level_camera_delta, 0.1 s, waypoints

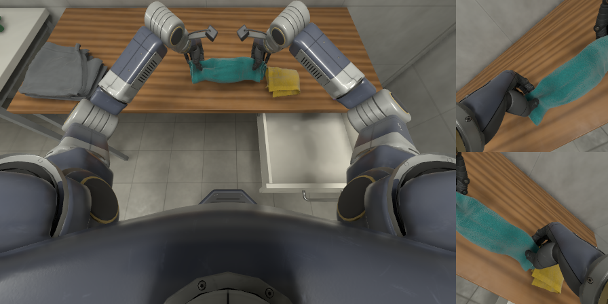R 102 450 522, -9 100 -1, -8 0 100, 9, tips 18 40 122, 20 66 126, 3 62 126, -13 57 121, -28 58 109. L -106 451 522, 9 100 0, -7 0 -100, 9, tips 17 -39 122, 21 -64 126, 4 -61 126, -13 -57 121, -28 -56 109. Base. Head 0 69. Camera 1378, 0 93 36, 100 0 0

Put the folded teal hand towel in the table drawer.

R498500501500500500491t501522490i500481493m501490496r501496498l500501500 L498500500500500500492t502475488i500520493m501512495r500503499l500500500 B497482500 E502495
